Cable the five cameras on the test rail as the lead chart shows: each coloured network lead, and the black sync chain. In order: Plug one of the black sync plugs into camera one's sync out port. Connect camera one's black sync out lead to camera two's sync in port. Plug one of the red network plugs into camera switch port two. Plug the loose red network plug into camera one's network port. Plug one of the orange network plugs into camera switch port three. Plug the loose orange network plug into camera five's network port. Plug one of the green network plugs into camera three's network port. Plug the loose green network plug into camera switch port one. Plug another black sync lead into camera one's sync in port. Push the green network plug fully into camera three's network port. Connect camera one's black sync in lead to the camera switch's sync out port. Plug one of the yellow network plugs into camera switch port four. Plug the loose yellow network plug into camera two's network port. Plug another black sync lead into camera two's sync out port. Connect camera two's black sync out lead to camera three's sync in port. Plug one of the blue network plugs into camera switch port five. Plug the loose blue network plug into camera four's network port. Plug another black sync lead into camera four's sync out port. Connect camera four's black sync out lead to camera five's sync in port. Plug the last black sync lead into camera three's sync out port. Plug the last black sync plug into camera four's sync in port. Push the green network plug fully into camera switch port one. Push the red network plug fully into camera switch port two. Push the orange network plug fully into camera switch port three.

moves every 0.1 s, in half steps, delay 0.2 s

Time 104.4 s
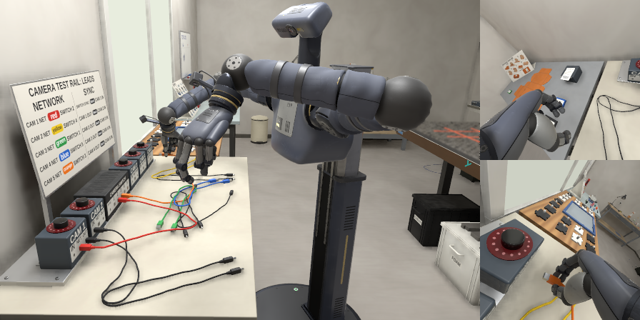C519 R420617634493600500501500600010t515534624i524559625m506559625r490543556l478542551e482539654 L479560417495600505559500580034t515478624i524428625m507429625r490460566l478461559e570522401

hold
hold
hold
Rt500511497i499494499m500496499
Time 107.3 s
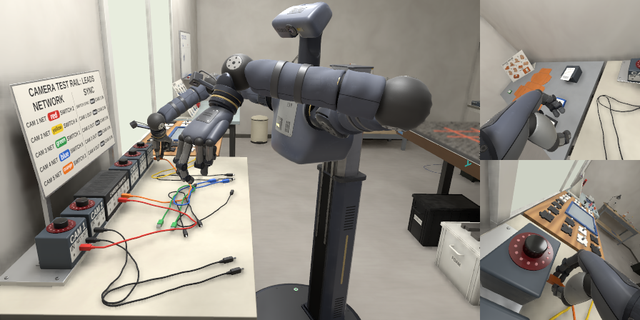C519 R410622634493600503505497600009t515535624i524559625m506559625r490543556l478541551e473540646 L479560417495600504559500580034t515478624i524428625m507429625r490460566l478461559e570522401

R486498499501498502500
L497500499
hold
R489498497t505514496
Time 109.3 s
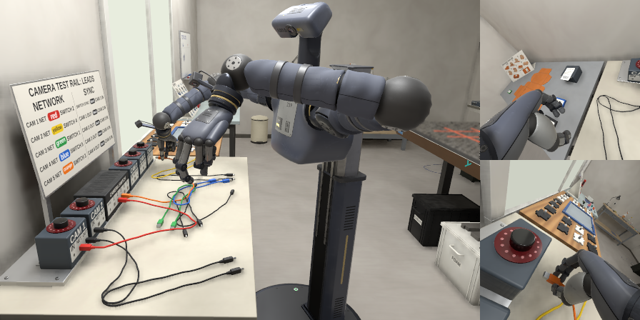C519 R416621634493600504504496600009t516535624i524560626m506559624r490543556l478542551e477540649 L479560417495600505559500580034t515478624i524428625m507429625r490460566l478461559e570522401

R477504499
R479502500
R482500501i499492498
R485500501t500512496i499491497m500497499
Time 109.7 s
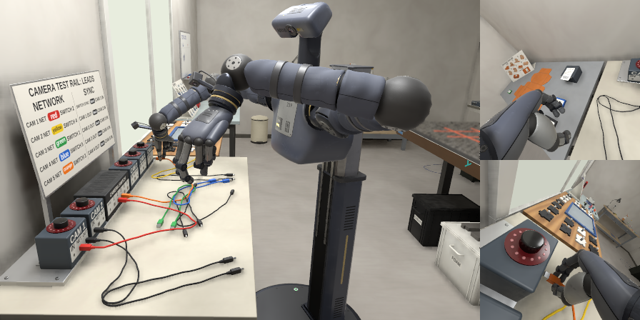C519 R412622634496600504503496600009t516535624i524560626m506558624r490543556l478542551e474540647 L478560417495600505559500580034t515478624i524428625m507429625r490460566l478461559e570522401

R487500500t500513496m500496499 L502500499
R488500499t500512496m500497499
Ri498492497
R493498499t501511497i498493498
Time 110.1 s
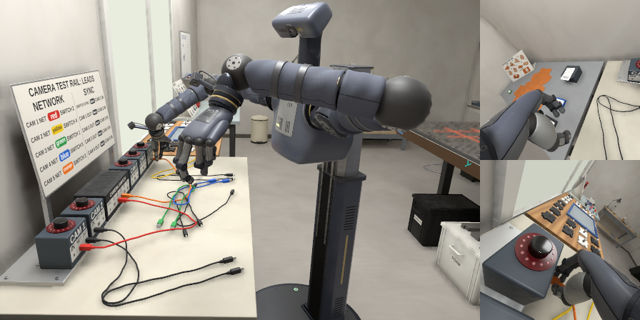C519 R409622635496600504503496600008t516535624i524559626m506558625r490543556l478542551e472540644 L479560416495600505559500580034t515478624i524428625m507429625r490460566l478461559e570522401

Rt501510497
R495498498m500498499
hold
R492500498t502517494i498489496m500494498r500499501
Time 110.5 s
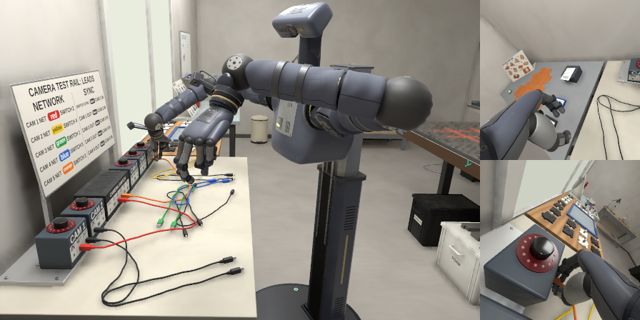C519 R408622635496600504503496600009t515535624i524559626m506558625r490543556l478542551e472541644 L479560416495600505559500580034t515478624i524428625m507429625r490460566l478461559e570522401

R486500494t504529486i497483493m500488494l500499501
R479500491t505535481i496479491m499485492
R475500488498500501500m499485492r500500499
R471500488t506535482i497478491m500483492r500501499l500501499
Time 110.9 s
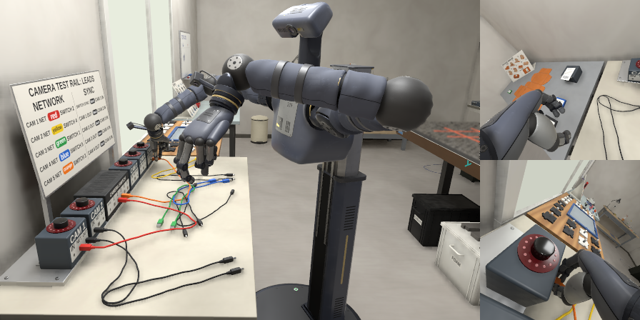C519 R408622634496600504503496600008t515536624i523559626m506558625r490543557l478542551e471541643 L479560416494600504559500580034t515478624i524428625m507429625r490460566l478461559e570522401

R469502489499500503500i500476490m502484492e483496477
R467502489t507534482i502477490m501483491
R471504488
L495502498
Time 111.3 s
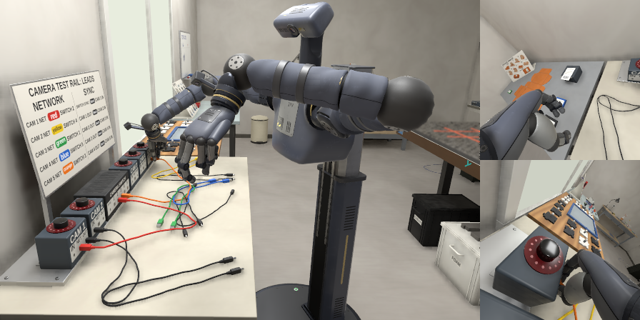C519 R405622634497600505504495600008t514537623i517560626m507560625r490543556l478542551e469541640 L479560417494600504560500580034t515478624i524428625m507429625r490460566l478461559e570522401

hold
hold
hold
R490500499t505519492i498487495m505487494 L479520520500496500500t500495500i500505500m500504500
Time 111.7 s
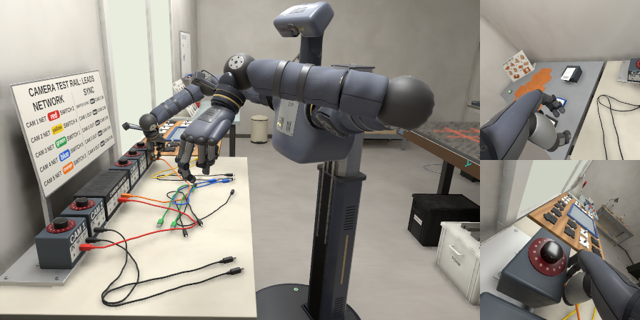C519 R404623634497600505505495600007t510538622i523561626m499560625r490543556l478542551e468541639 L480560417494600504560500580034t515478624i524428625m507429625r490460566l478461559e570522401

R500496504t500502500i500499500m501499500 L466538543500492500500
R501492506t499499500i500501500m499502500 L456552562499480498500t500495500i500505500m500504500
R501486506t499498500i500503500m498503500 L455558572499470498500t500499500i500501500m499500500
R504476503t500498499i499503499m498503499 L457558576500462500500t500492498i500504499m499503499r500500499l501500499
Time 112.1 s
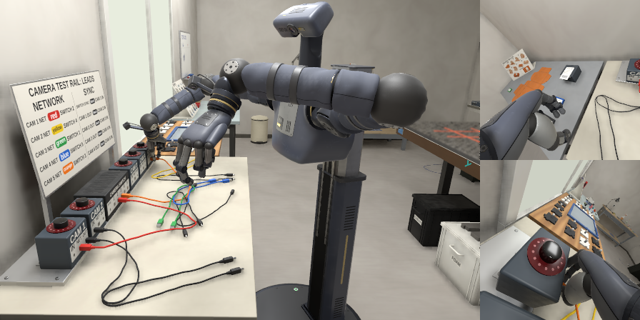C519 R405622634496600504504496600008t510538623i523561626m501560626r490543556l478542551e469540641 L477564421494600504557500582028t515474624i524432625m507432625r490460566l478461559e566520402

R508464502500500500500t501493500i500507500m500507500r500499502l500499501 L459556572501456502500t500498500i500502500m500502500r501500500l501500500e377474546
R523452501t503487501i500510499m502510500r500498503l501498503 L459554572501454502500t500494498i500503499m500503499r500500499e375482558
R538442498500498500500t504489501i501507499m504507500r500498507l501498506 L460554569500454500500t501488496i499506498m500506498r500500497l500500498
R549434481500486500500t504493501m505503500r500500504l501499504 L462552568500452500500t500499500i500501500m500500501r499500500l500501500
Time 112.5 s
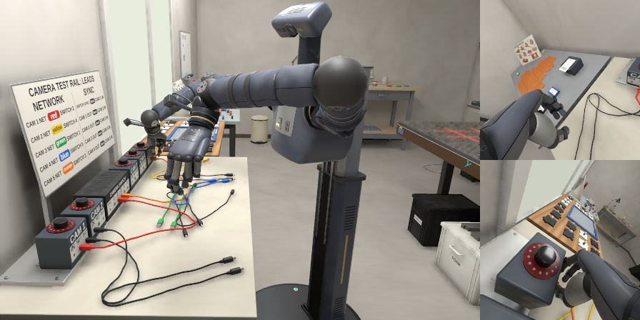C519 R405618634496600504504496600016t510534623i523565626m498564625r490543556l478542551e471538643 L467576436493600502533500594019t516469623i524436625m506434624r490460566l479461559e541514409

R549430460499472498500i501500500r500499503 L463550566500452500500t500496499i500502500m500502500r500499499l500500499
R538432448499460498500i500499500m503500500r500500502l500500502 L463552563500452500500t499509503i501495502m500497502r500500502l500500502
R524438444498452501500t501500500m503500500 L462552564502452499500i500497501
R515444444498448501500t501500500r500500502 L461554567503454501500i500497501e425538579
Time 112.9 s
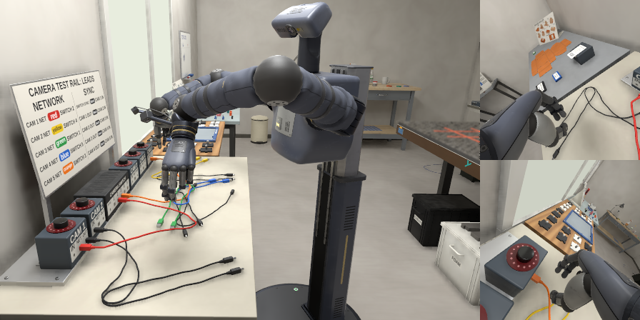C519 R415604631495600503493496600034t514523624i524572625m503571625r490541562l478540556e480535651 L458587451493600500498500600012t516464622i523438624m506437625r490460565l479461558e516516423

R512448446497446499500r500500502l500500502 L460554569500454500500e431526592
R510448447497444499500 L460554569498456501500e436536596
R508448448497444499500r500499501 L460556569501458502500e447552588
R507448446497444499500r500499501l501499501 L466562559501464502500
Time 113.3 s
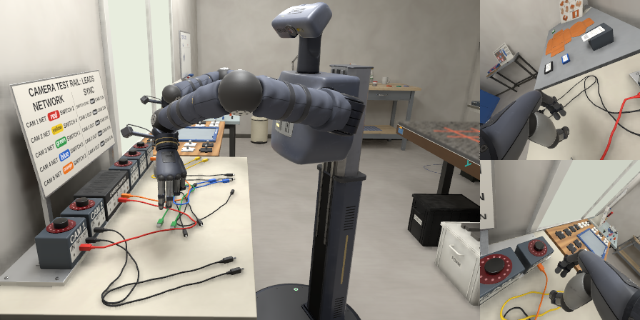C519 R419591618494600500457497590034t515523624i524571625m506571625r490541564l478540558e486534656 L450599465494600498463500593020t515470624i523435626m506435625r490460566l478461560e499523441

R506446444497444499500 L473564546500470500500
R505444443497444499500 L486562524500482500500
R503442442497446499500 L497558506501492502500
R502440440497452499500e494480494 L501544497
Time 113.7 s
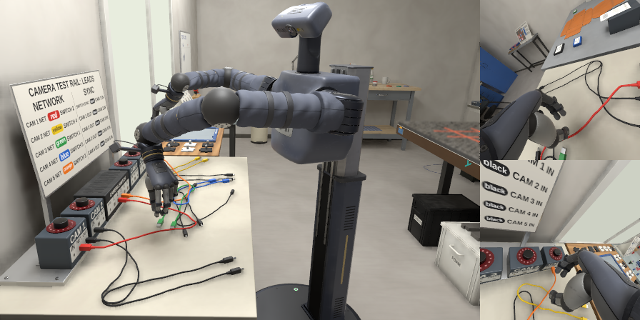C519 R421580607495600496424499565034t515523624i524571625m506571625r490540566l479539560e490533658 L442612478495600495439501579021t515471624i523435626m506435625r490460566l478461560e489536459

R502440440497460499500e490472490 L501530497
R501444443498474501500 L500514500
R502450449
R501468468500498500500
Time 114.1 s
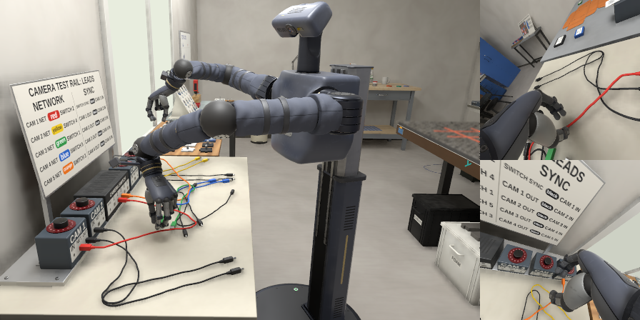C519 R421567594498600494406500533034t515523624i524571625m506571625r490540566l479539560e489529657 L442622479495600496436500577021t515471624i523435626m506435625r490460566l478461560e488543461

L499500498
hold
hold
L500512500
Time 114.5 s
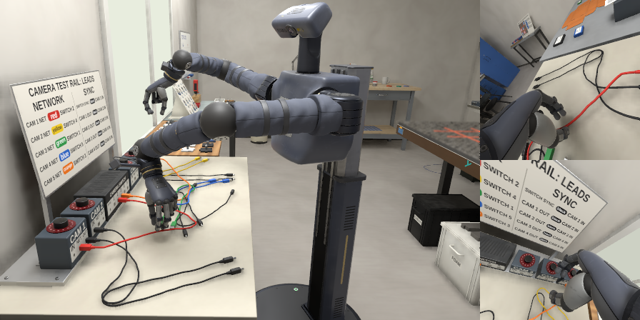C519 R421560587498600494404500529034t515523624i524571625m506571625r490540566l479539560e485525654 L442623479494600496436500577021t515471624i523435626m506435625r490460566l478461560e488543461

L500526500
L500530500e501534502
R501500497 L500526500e502534499
L501520497e502524499
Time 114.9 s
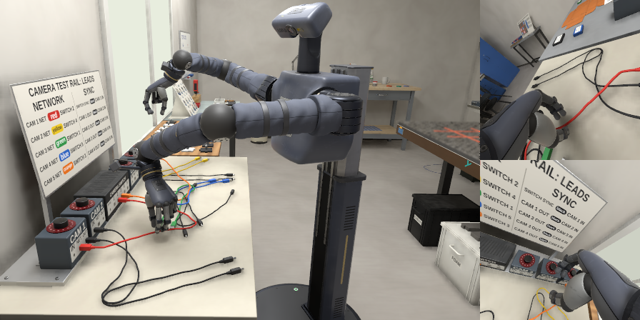C519 R421560587498600494404500529034t515523624i524571625m506571625r490540566l479539560e485525654 L442625479495600496436500577021t515471624i523435626m506435625r490460566l478461560e488545462

L500514500e504518498
R501500502
hold
hold
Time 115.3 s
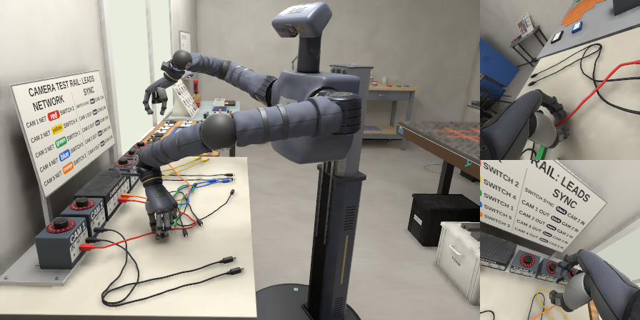C519 R421560587498600494404500529034t515523624i524571625m506571625r490540566l479539560e485525654 L442630479495600496437500577021t515471624i523435626m506435625r490460566l478461560e489551462

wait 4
L502500499
hold
hold
hold
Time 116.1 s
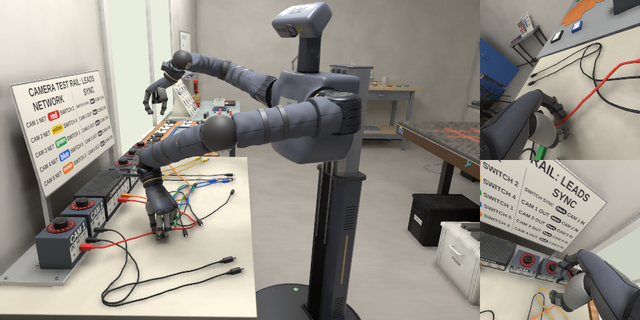C519 R421560587498600494404500529034t515523624i524571625m506571625r490540566l479539560e485525654 L442630479494600496437500577021t515471624i523435626m506435625r490460566l478461560e489551462

Lt500495500i500506500m500505500
hold
Lt500495500i500506500m500505500
Lt500496500i500506500m500505500
Lt500496500i500506500m500505500
Lt500496500i500507500m500505500
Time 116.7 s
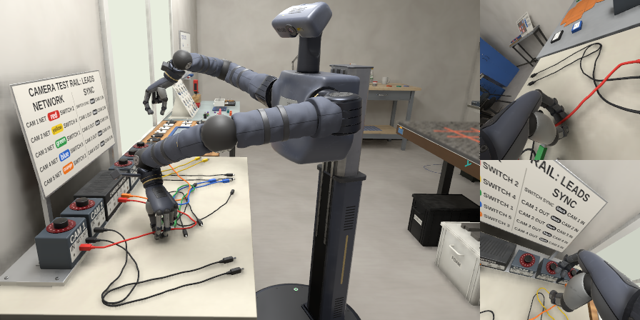C519 R421560587498600494404500529034t515523624i524571625m506571625r490540566l479539560e485525654 L442630479494600496437500577011t515466624i523441626m506440625r490460566l478461560e489551462

Lt500495500i500506499m500505500
Lt500495500i500505499m500505500
L500490496t500495500i500506499m500505500
L496472488t500494500m500506500
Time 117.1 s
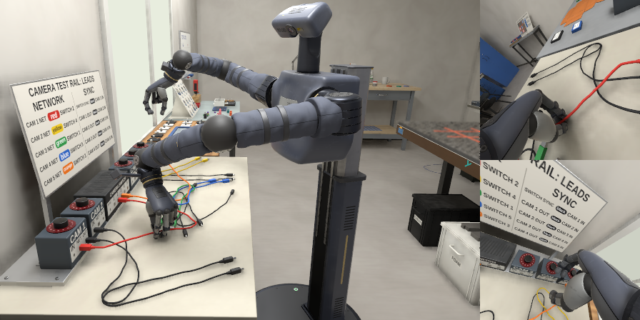C519 R421560587498600494404500529034t515523624i524571625m506571625r490540566l479539560e485525654 L442630479494600496437500577000t515462624i524448626m506446626r490460566l478461560e489551462

L494456480500504500500m500506499
L496446475500510500500t501482493i497508497m499509495r500499499l501500499
L497442470500516500500t503466485i494515494m498517490r500500497l501500497
L496444463500522500500t505456476i492520490m497521486
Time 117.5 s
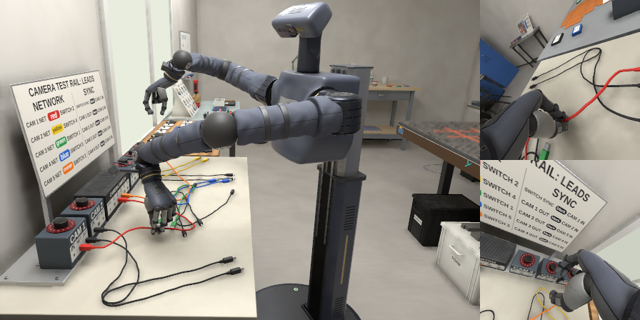C519 R421560587498600494404500529034t515523624i524571625m506571625r490540566l479539560e485525654 L441625477494600496437500578000t515461626i525451625m506448628r490460566l478461560e489548459

L498454454500524500500t505459477r500500497
L502468444500524500500t505461478i492517491r500500497l501500498
L506482440499524498500l501500498
L508494439499526498500r500500497l500500498
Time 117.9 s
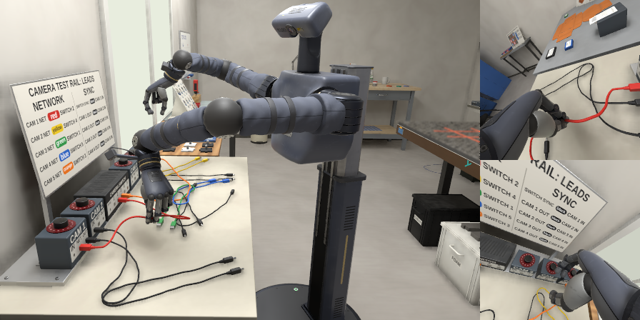C519 R421560587498600493404500529034t515523624i524571625m506571625r490540566l479539560e485525654 L440613469494600497450500586000t515456625i525453625m506452625r490460563l479461557e492538451

L509508441500526500500r500500497l500500498
L511524444500526500500l500500498
L510540451500524500500r500499497l500499498
L510550460500522500500l500499498
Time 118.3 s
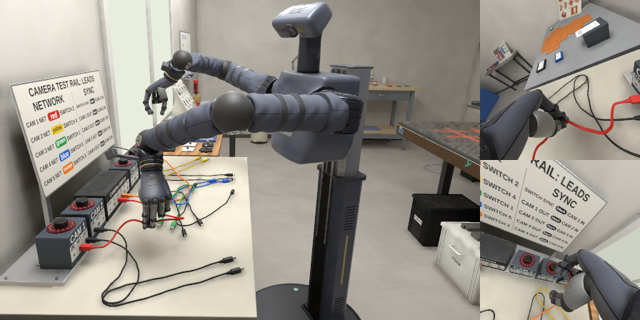C519 R421560587498600493404500529034t515523624i524571625m506571625r490540566l479539560e485525654 L442612456494600498467500594000t515456625i524453625m506452625r490460560l479461555e497534440

L512554468500518500500
L513554473500514500500r500499499l500499499
L510546476500508500500l500499499
L507534483r499499499
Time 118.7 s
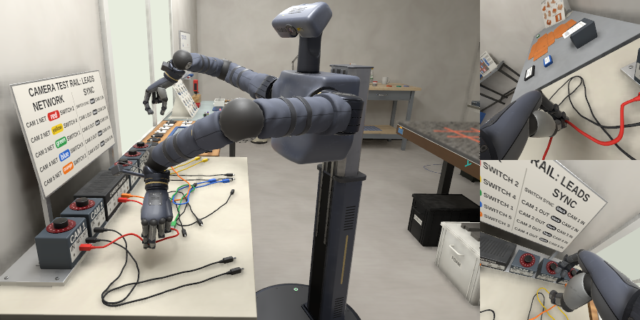C519 R421560587498600494404500529034t515523624i524571625m506571625r490540566l479539560e485525654 L444622447494600499483500599000t515456625i524453625m506452625r490459557l479460552e502537433

L503520489r499499499l500499499
L503508496r499498499
hold
hold
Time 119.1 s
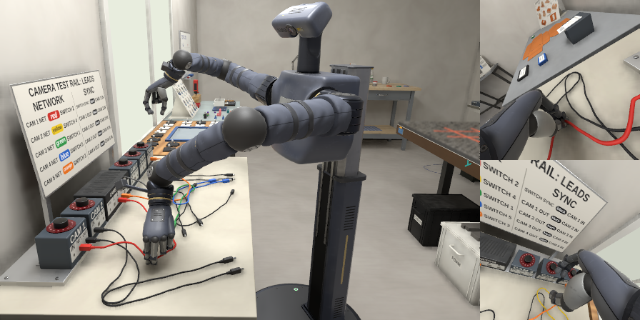C519 R421560587498600494404500529034t515523624i524571625m506571625r490540566l479539560e485525654 L446630443494600499487500599000t515456625i524453625m506452625r490458556l478458551e503541431

hold
L500500500
Lt505466481i494515492m498515490r500500501l500501501
Lt502486492i498501498m499500497r500502503l500500502
L500500500499502503500t500514499i501483501m500484500r500501505l501503505
Lt500526500i500477501m501471502r500502506l501502507
L500494500500500500500t500531502i500475500m501475501
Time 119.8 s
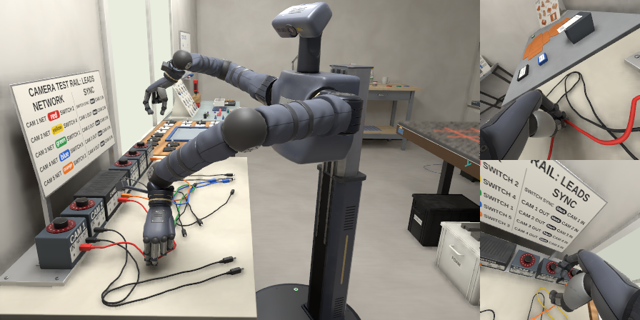C519 R421560587498600494404500529034t515523624i524571625m506571625r490540566l479539560e485525654 L446630443494600499487500599000t515455624i524452625m506451625r490458557l478458552e503541431

L500480500t500526500i499484500m500486500r500500502l501500504
L500464500t501517499r500500502
L500450500i500499500r500500502
L500446500t500504499r500500502
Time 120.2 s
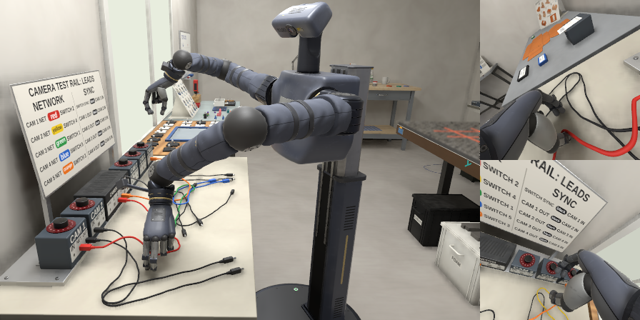C519 R421560587498600494404500529034t515523624i524571625m506571625r490540566l479539560e485525654 L446628443493600499487500599042t515483624i524426625m507425625r490459563l478461558e503540430

L500448500t500499500r500500502
L500462500t500496500
L500480500t500495501r500501501
Lt501494501
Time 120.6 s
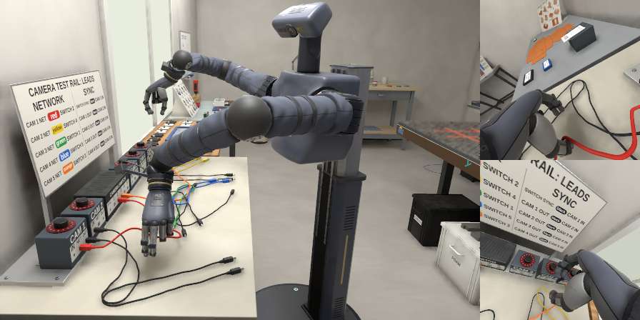C519 R421560587498600494404500529034t515523624i524571625m506571625r490540566l479539560e485525654 L446617443493600499487500599052t515492623i524425625m506424625r490459565l479461559e505534429

Lt501494501
Lt501494501
Lt500495500
Lt500496500
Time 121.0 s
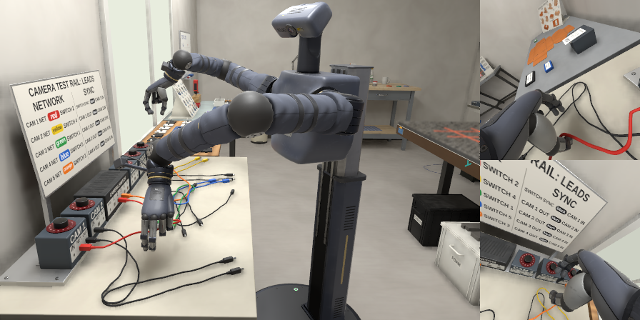C519 R421560587498600494404500529034t515523624i524571625m506571625r490540566l479539560e485525654 L446615443493600499487500599046t515486624i524425625m506424625r490460566l479461559e506532428

Lt500497500
hold
hold
hold
hold
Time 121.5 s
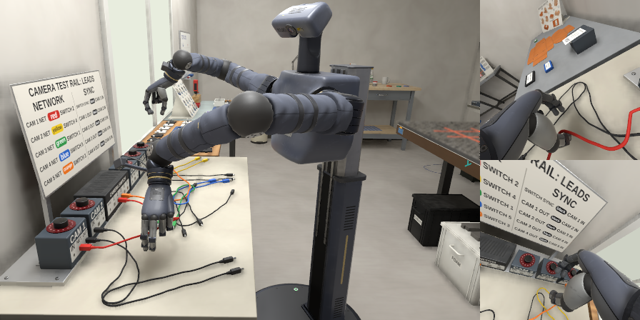C519 R421560587498600494404500529034t515523624i524571625m506571625r490540566l479539560e485525654 L446615443493600499487500599041t515481624i524425625m506424625r490460566l479461559e506532428

Lt500501500
hold
hold
Lt500501500
hold
hold
hold
Lt500501500
hold
hold
hold
hold
hold
Lt501499500
hold
hold
hold
hold
hold
hold
hold
hold
Lt500499500
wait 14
Lt500500501
hold
hold
hold
Lt500500499
hold
hold
L500518496
L500538491
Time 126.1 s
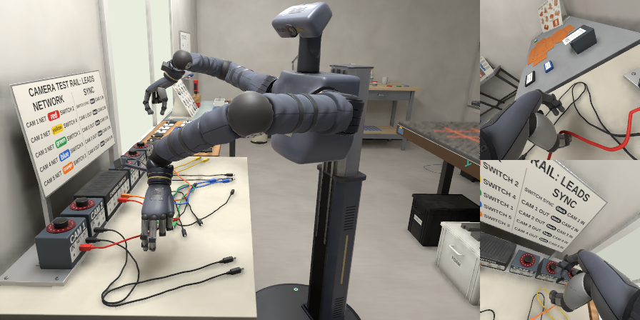C519 R421560587498600494404500529034t515523624i524571625m506571625r490540566l479539560e485525654 L446615443493600499487500599042t515482624i524425625m506424625r490460566l479461559e506532428

L501550488
L499552489
L501544493
L500534496t501500499
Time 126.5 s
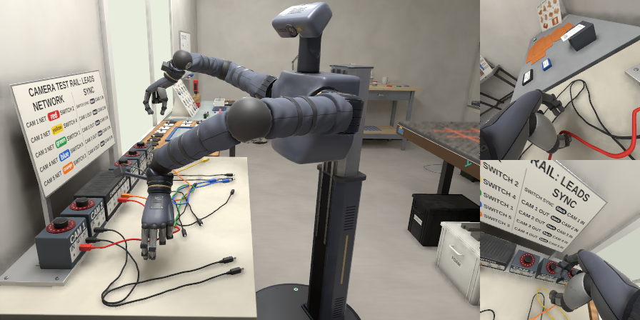C519 R421560587498600494404500529034t515523624i524571625m506571625r490540566l479539560e485525654 L446621442493600499487500599042t515482624i524425625m506424625r490460566l479461559e505536429

L500522500
L500512504t501500500
L502506517e491500509
L504502528e489498513
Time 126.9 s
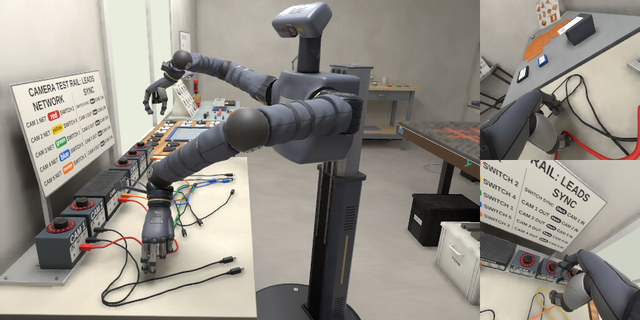C519 R421560587498600494404500529034t515523624i524571625m506571625r490540566l479539560e485525654 L446630441493600499487500599042t515482624i524425625m506424625r490460566l479461559e504541430

L503498535e487500514
L502498533t501499500e487502514
L501500522e492500511
hold
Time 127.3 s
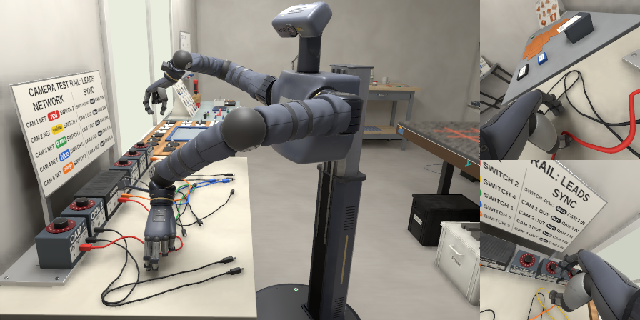C519 R421560587498600494404500529034t515523624i524571625m506571625r490540566l479539560e485525654 L446630446493600499487500599042t515482624i524425625m506424625r490460566l479461559e502541432

hold
hold
hold
Lt500499500
Lt500499501
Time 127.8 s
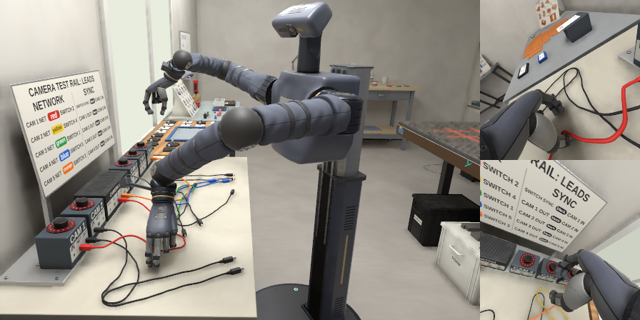C519 R421560587498600494404500529034t515523624i524571625m506571625r490540566l479539560e485525654 L446630449493600499487500599042t516481624i524425625m506424625r490460566l479461559e501541433

hold
hold
Lt499500500
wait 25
L500500504t501506499i500494500m500494500
L499500507t501515499i500485500m500486500
L501500511t501518499i500483500m500483500
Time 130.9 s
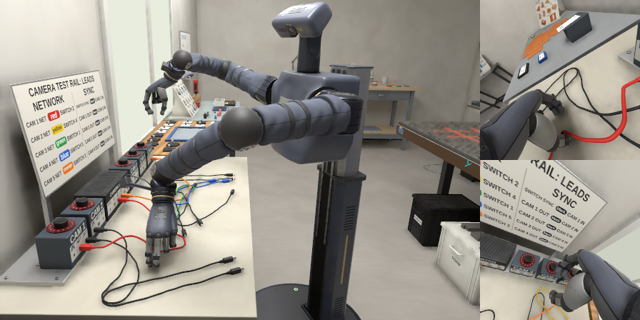C519 R421560587498600494404500529034t515523624i524571625m506571625r490540566l479539560e485525654 L446630449493600499487500599042t514481625i524425625m506424625r490460566l479461559e501541433

L501500511t500513500m500488500
L499500512
L499500512i500498500
L501500511
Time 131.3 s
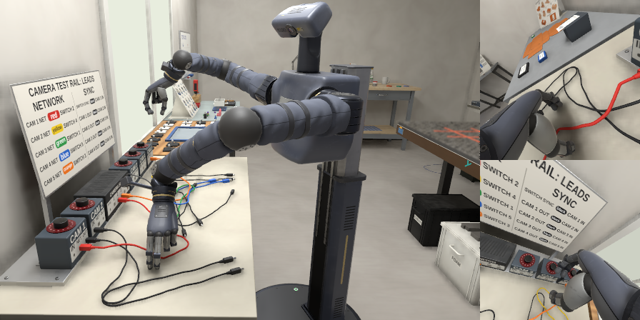C519 R421560587498600494404500529034t515523624i524571625m506571625r490540566l479539560e485525654 L446630451493600499487500599074t515498624i524409625m506408625r490460566l479461559e501541434

L501498511
L501498511
L500500509
L500498509
